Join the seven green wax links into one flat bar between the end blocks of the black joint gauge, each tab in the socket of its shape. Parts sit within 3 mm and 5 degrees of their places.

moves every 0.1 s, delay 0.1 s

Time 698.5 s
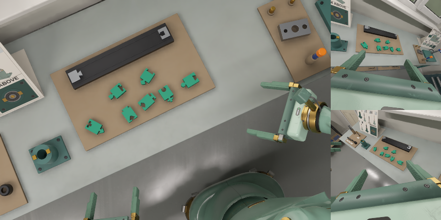C584 R556742277427565521530504595110e648748294 L468764225503555584595473515110e461798145

hold
B501501502
B505503507
B509505515
B514508522
R499500500 L499500500 B518510529
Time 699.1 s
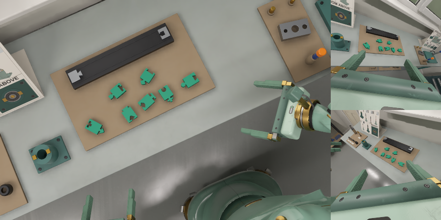C584 R549742278426565518526504596110e640748299 L463764223499555584595473518110e459798142

B521512535
B523514539
B526516542
B527517544
B527516544
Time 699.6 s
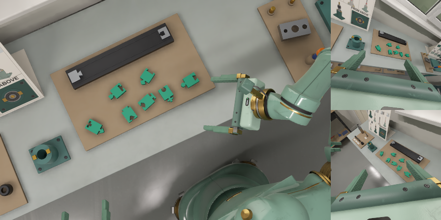C584 R521742280424565507512504599110e609748313 L444764213487555583591473532110e452798132

B526516543
B525515541
B523514537
B520512533
B517510527
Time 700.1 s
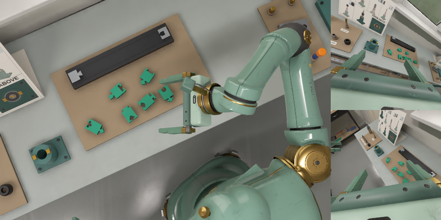C584 R494742277424565496498504600110e577748323 L428765200476555580585473545110e448798121

B513507520
B508504512
hold
hold
hold
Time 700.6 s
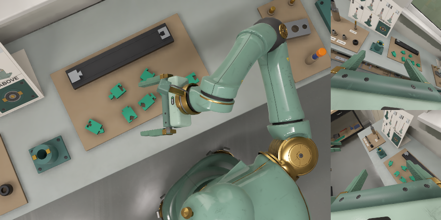C584 R487742276424565493494504600110e567748325 L424764196472555579584473548110e446798119

hold
hold
R500502500 L500502500
R500509501e503504503 L500509500e502506497
R499518501e503511505 L499518501e501514496
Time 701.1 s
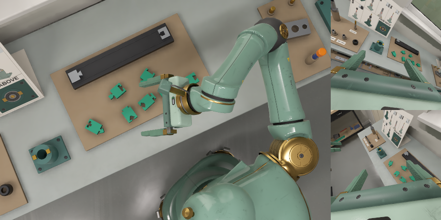C584 R487744276424565493494504600110e568749326 L424766196472555579584473548110e447799118

R498525502e500517507 L499525502499500499500e501521498
R499528501499500500500e500519507 L499527501e504525500
R501524500e499518506 L501524499500500500500e504524500
R501520499e497516506 L501520499e501522501
R500520499e496516506 L500520500e500522502
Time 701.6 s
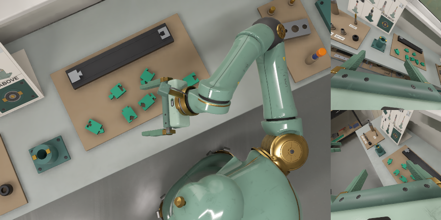C584 R487757277424565492494505600110e568759329 L423779197472556578583473548110e448812118

R501519499e496515505 L500519500e500521502
R502515499e497512505 L501516499e500519501
R502510498501500500500e496508504 L502510498501500500500e497514500
R502503498e499501502 L502503498
Re499499500
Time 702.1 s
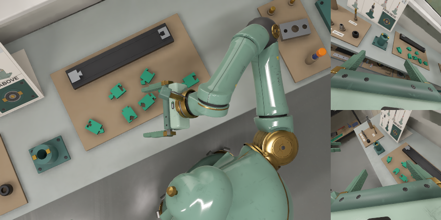C584 R487765276425565493494504600110e566764331 L424787196472555579583473548110e447820118

hold
R501501499
hold
hold
R500504500498502498500 L500500500500500501500
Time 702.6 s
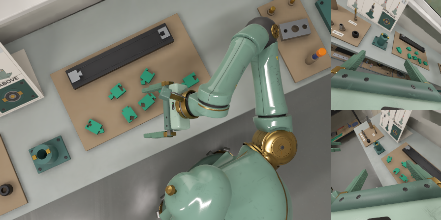C584 R487764276424565493494504600110e566764331 L424786196473555579583473548110e448820118

R498512500495506494500
R496522502492511488500e492493496 L500500500
R496532503490518483500e489491496
R498541505488525478500e485489494
R501548508488532475500e481487491
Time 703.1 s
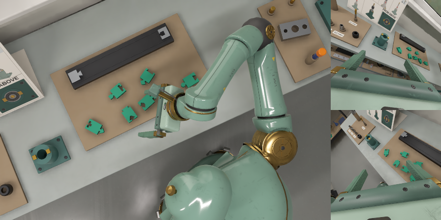C584 R486775277438578498517516597110e563762330 L424786196472555579584473548110e448820118

R506552512491540473500e480485490
R513553517495546473500e479483487
R519550522501552474500e478484487
R526544526508556476500e478483484
R530536530515559479500e478482482
